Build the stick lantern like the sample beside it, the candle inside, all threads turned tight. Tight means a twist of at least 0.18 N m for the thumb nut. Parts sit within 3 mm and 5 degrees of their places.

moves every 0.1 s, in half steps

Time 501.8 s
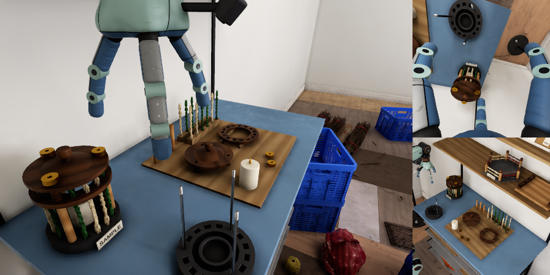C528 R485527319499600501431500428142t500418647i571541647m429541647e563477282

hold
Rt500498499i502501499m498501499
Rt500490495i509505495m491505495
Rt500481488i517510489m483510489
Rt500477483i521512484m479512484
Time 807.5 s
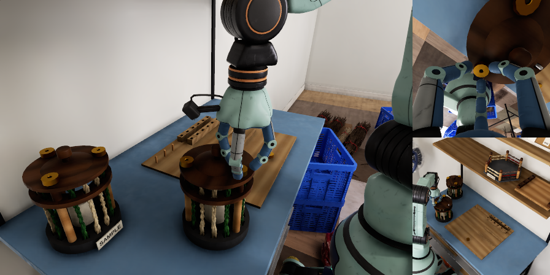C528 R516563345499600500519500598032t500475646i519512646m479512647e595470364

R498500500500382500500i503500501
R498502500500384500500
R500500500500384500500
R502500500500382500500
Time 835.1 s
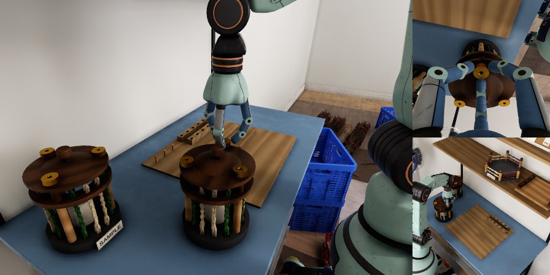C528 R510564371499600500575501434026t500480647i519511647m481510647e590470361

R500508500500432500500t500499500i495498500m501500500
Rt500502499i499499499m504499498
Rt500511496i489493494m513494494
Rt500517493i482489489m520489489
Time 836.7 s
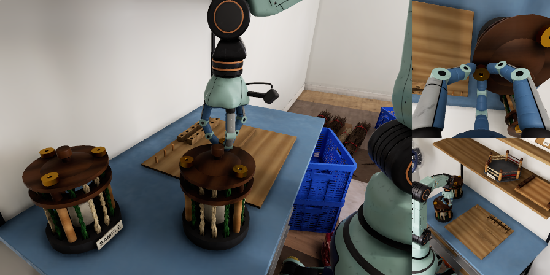C528 R510565371499600501417500445020t500483646i515510646m485510646e590470361

R500498502498618500500
R500498500500618500500
R500500500500620500500
R500500502500618500500t500521488i475486483m523482483
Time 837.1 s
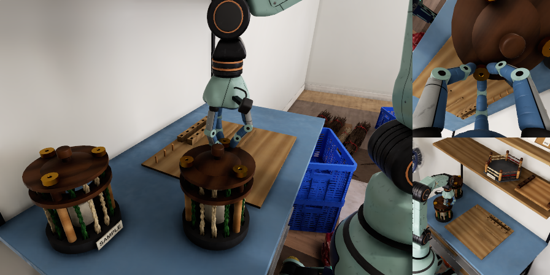C528 R510565371499600500405499530020t500482646i516510646m485510646e590470361

R500498502500618500500
R500498500500618500500
R500500500500616500500
R500500502500616500500
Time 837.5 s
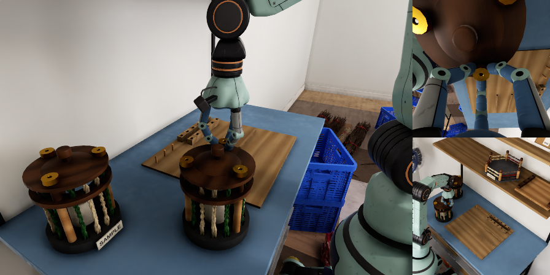C528 R510565371499600500463499593020t500482646i515510646m484510646e590470361

R500498502500618500500
R502498500500618500500
R502500500500616500500i476486484
R500498500500618500500
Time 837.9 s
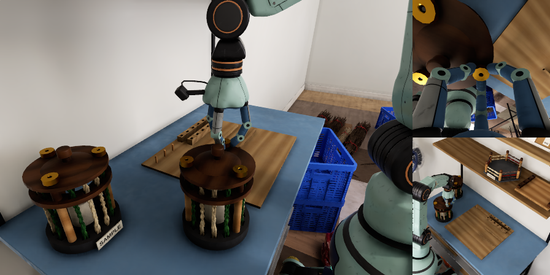C528 R510565371499600500549500587020t500482646i515510646m484509646e590470361

R500498500500618500500t500517491i482489489m518487488
R500500500502620500500t500506498i494496497m507495497
R500498500502612500500t500499500i501500500m499500500
R500498500500568500500t500497500i503501500m498501500
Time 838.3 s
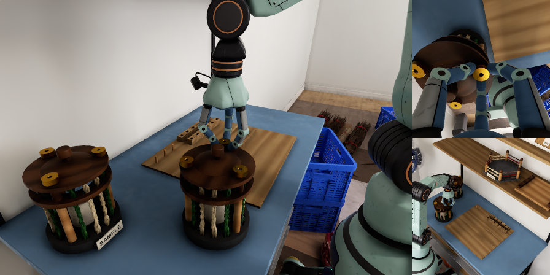C528 R510565371499600501598501519023t500481647i516510646m483510647e590470361

R500500500t500495500i503502500m496502500
R500500500500504500500
Rt500498500
Rt500499500i502501500
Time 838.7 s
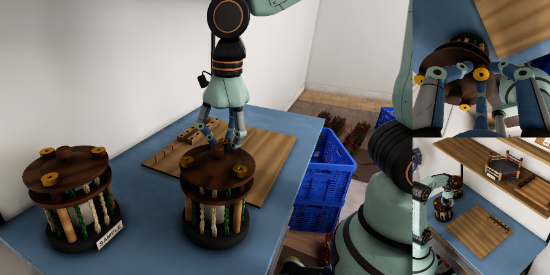C528 R510565371499600500600501508031t500476647i519512646m479512647e590470361

R500500500500490500500t500499500
R500494500500450500500
R500488500500408500500i501500501
R500488500500386500500
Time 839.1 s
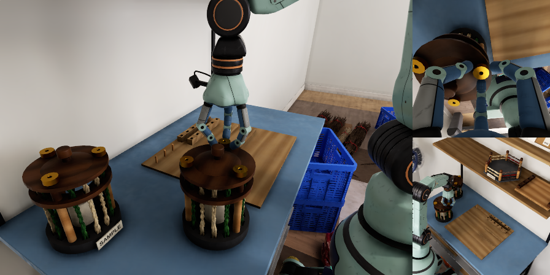C528 R510564371499600501590501543033t500476647i521513646m479512647e590470361

R500494500500382500500i501500500
R500498500500384500500
R500500500500384500500
R500500500500384500500
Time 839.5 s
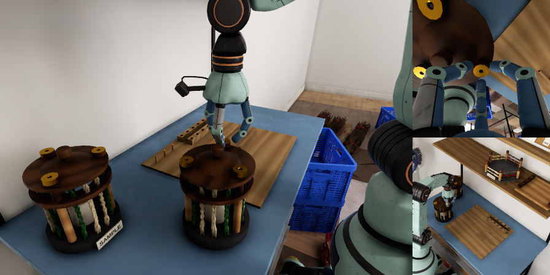C528 R510563371499600501523500597033t500476647i521513646m479512647e591470361

R500500500500384500500
R500500500500384500500
R500500500500382500500
R500500500500382500500
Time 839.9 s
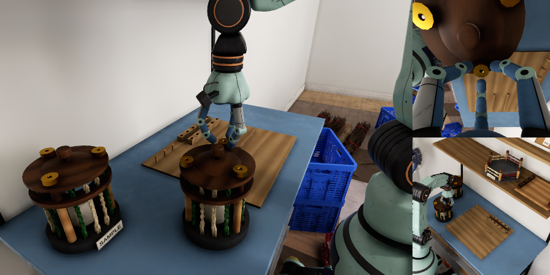C528 R510563371499600500440499580033t500476647i521513646m479512647e591470361

R500500500500382500500
R500500500500382500500
R500500500500382500500
R500500500500384500500
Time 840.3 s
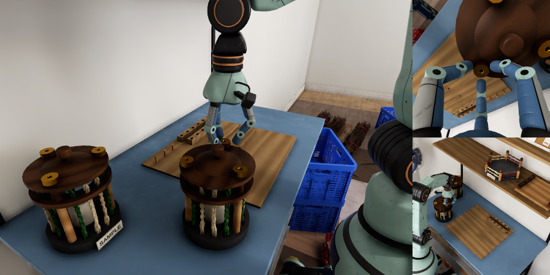C528 R510563371499600500400499503033t500476647i521513646m479512647e591470361

R500500500500382500500
R500500500500384500500
R500500500502382500500
R500500500502384500500
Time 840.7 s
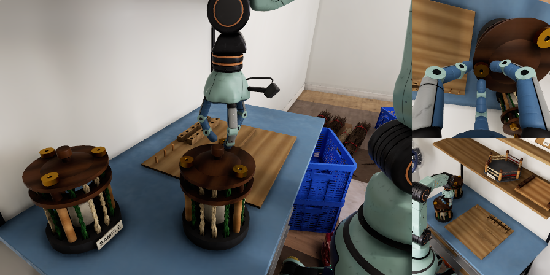C528 R510563371499600500435500424033t500476647i521513646m479512647e591470361

R500500500500384500500
R500500500500382500500
R500500500500382500500
R500502500500382500500
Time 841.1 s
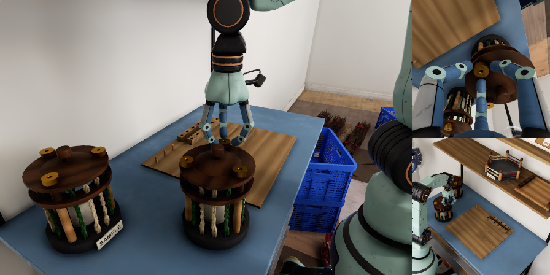C528 R510563371499600500517500401033t500476647i521513646m479512647e591470361

R500506500500380500500t500505500i496497501m505497500
R500510500500382500500i492495501
R500512500500392500500t500505500i496497500m505497500
R500508500500430500500t500505500i495497499m501499499
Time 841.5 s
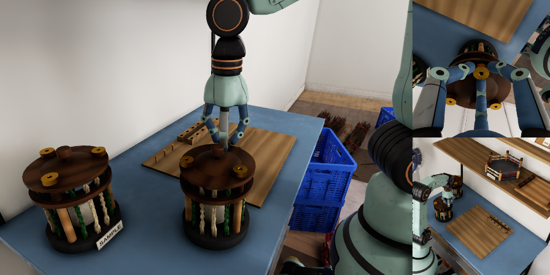C528 R510565371500600500586500449025t500480647i517511648m482510647e590470361

Rt500504498i493495496m506497497
Rt500512494i483489490m516491491
Rt500519489i475484483m525486484
R500500500500508500500t500520489i473483482m526485483
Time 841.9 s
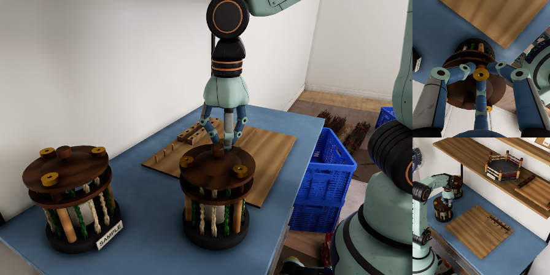C528 R510565371500600500591500459021t500482646i515510646m484509646e590470361

R500500500500548500500t500514493i480487488m519489489
R500500500500592500500i482487489m518489490
R500500500500614500500t500515493i480486488m519488489
R500500500500618500500t500517492i478485486m521487487
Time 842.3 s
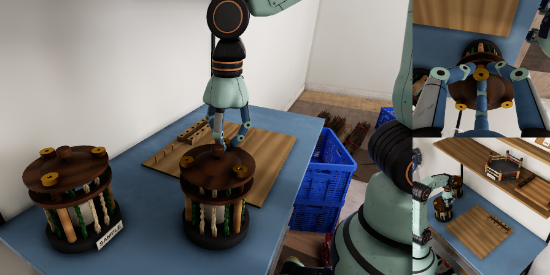C528 R510565371500600500554500416021t500482646i516509646m485510646e590470361

R500500500500620500500t500519490i475484483m523485485
R500500502500618500500t500520489i474484482m524484484
R500500502500616500500
R500500502500618500500
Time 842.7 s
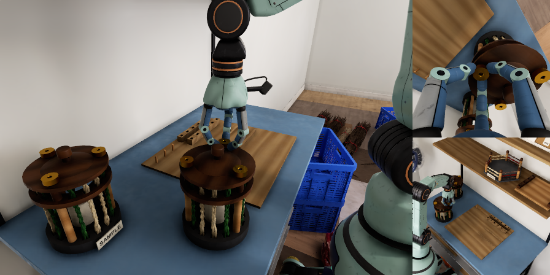C528 R510565371499600500468500405020t500482646i516509646m486510646e590470361

R500500502500616500500
R500500502500618500500
R502500500500620498500
R502500500500618498500i473484482m522483485
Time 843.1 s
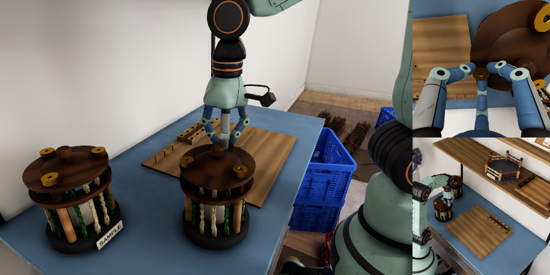C528 R510565371499600500407499465020t500482646i516509646m486510646e590470361

R502500500500618500500
R502500500500618500500
R502500500500618500500
R502500500500620500500
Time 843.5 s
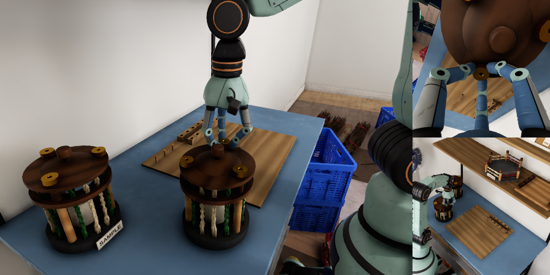C528 R510565371499600500414499551020t500482646i516509646m486510646e590470361

R502500500500616500500
R500500500500618500500m522482484
R500500500500618500500
R500500500500616500500
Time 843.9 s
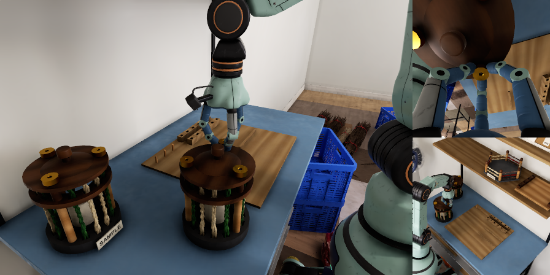C528 R510565371499600501486499599020t500482646i515509646m485510646e590470361

R500500500500616500500
R500500500500618500500
R500500500500620500500
R500500500500618500500t500516492i480487487m517487489
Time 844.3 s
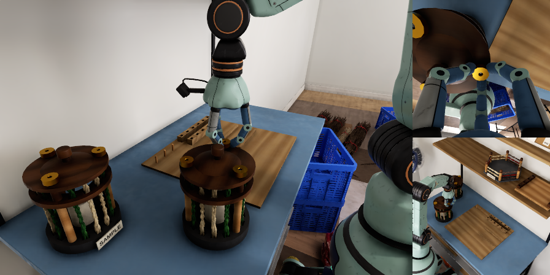C528 R510565371499600500567500574020t500481646i515509646m485509646e590470361

R500500498500618500500t500506498i493495497m506495497
R500500500500608500500t500499500i501501500m499501500
R498500500500566500500t500497500i502502500m497501500
R498500500500526500500t500496500i503502500m496502500
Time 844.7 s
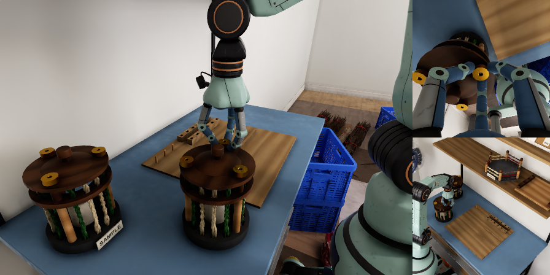C528 R510565371499600500599501510025t500479646i518510647m483511646e590470361

R500500500
Rt500499500i502501500
R500500500500490500500i502501500m498500500
R500494500500450500500t500499500m498500500
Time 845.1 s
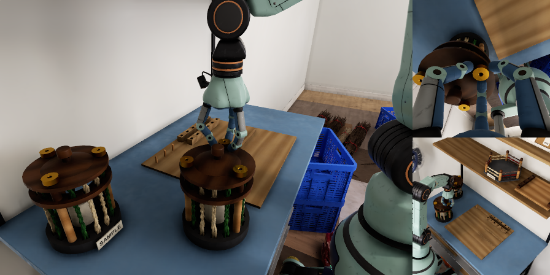C528 R510565371499600500599501511031t500477646i520512647m480512646e590470361

R500488500500406500500
R500488500500386500500
R500492500500382500500t500499500
R500498500500382500500i501500500
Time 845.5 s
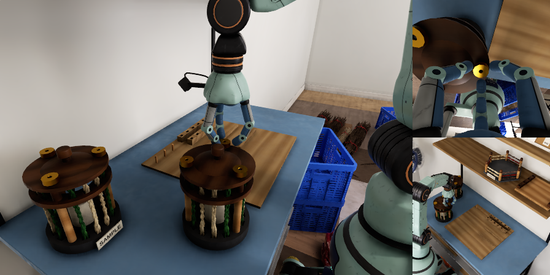C528 R510563371499600500563500577033t500475646i521512647m479512646e591470361

R500500500500382500500
R500500500500384500500
R500500500500384500500
R500500500500384500500
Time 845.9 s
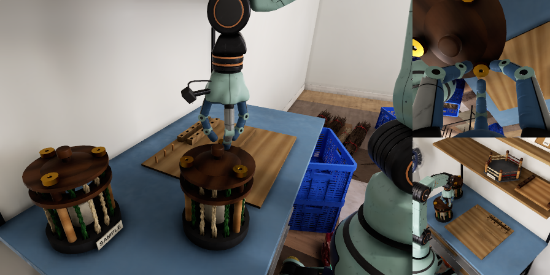C528 R510563371499600501480499598034t500475646i522512647m479512646e591470361

R500500500500382500500
R500500500500380500500
R500500500500382500500
R500500500500384500500
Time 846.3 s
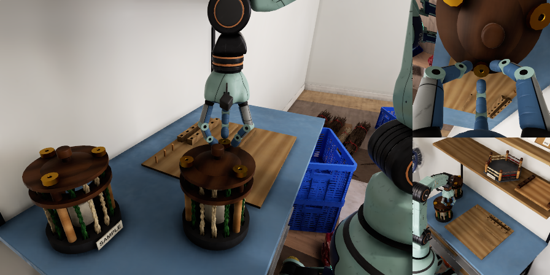C528 R510563371499600500411499546034t500475646i522512647m479512646e591470361

R500500500500380500500
R500500500500382500500
R500500500500384500500
R500500500500382500500
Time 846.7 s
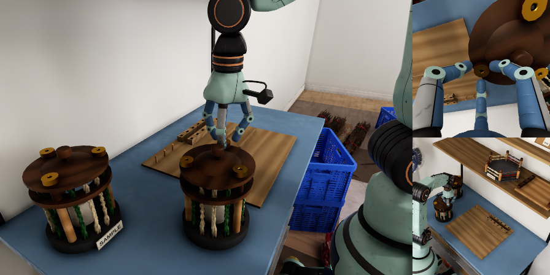C528 R510563371499600500408499460033t500475646i521512647m479512646e591470361

R500500500502382500500
R500500500502382500500
R500500500500384500500
R500500500500380500500
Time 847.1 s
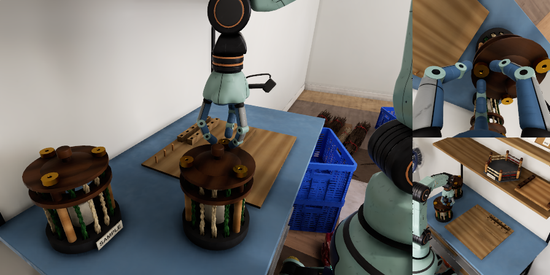C528 R510563371499600500473500404034t500475646i522512647m479512646e591470361

R500500500500382500500
R500502500500384500500
R500506500500382500500t500505500i495498500m504498500
R500510500500384500500t500510500
